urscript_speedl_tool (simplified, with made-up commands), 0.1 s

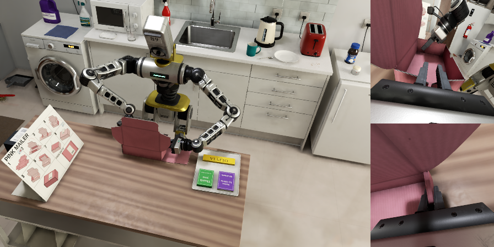R -304 1340 1347, -12 84 -53, -98 -1 21, 10. L -95 1305 1337, -95 16 25, 26 1 97, 21. Base. Camera 1373, 2 65 76, 100 -3 0

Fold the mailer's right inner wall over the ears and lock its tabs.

right: speedl(in_tool([-0.007, 0.003, 0.019, 0.00, 0.00, 0.00]), a=5)
right: rq_move(234)
left: speedl(in_tool([0.000, 0.000, 0.000, 0.00, 0.00, 0.00]), a=5)
left: rq_move(204)
set_base([0.000, 0.000, 0.00])
